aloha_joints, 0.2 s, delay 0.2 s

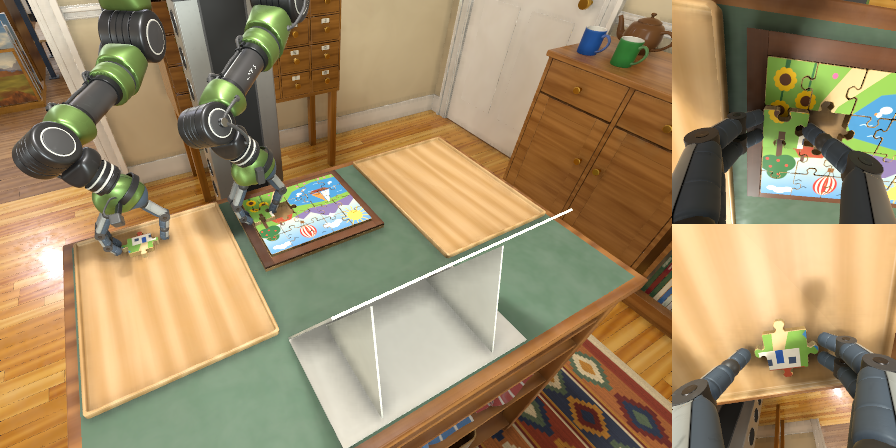R joints 34 0 84 34 -103 63, 386 -363 26, 0 -1 -100, -9 -100 1, 73, tips 0 -46 146, 12 45 146, -12 45 146. L joints -49 32 40 -24 -103 -39, 426 -117 35, 0 0 -100, -3 100 0, 41, tips 0 29 145, 12 -29 146, -12 -29 146. Torso joints 759. Base. Camera 1061 -284 585, -64 36 -68, 48 88 2
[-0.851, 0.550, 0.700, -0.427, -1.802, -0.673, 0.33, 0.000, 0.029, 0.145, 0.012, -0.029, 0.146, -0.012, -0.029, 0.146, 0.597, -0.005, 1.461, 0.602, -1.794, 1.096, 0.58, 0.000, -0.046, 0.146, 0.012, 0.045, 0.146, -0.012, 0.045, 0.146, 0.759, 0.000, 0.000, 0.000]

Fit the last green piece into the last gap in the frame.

[-0.852, 0.558, 0.678, -0.425, -1.790, -0.666, 0.31, 0.000, 0.029, 0.145, 0.012, -0.029, 0.146, -0.012, -0.029, 0.146, 0.597, -0.005, 1.456, 0.601, -1.788, 1.092, 0.48, 0.000, -0.038, 0.146, 0.012, 0.038, 0.146, -0.012, 0.038, 0.146, 0.759, 0.000, 0.000, 0.000]
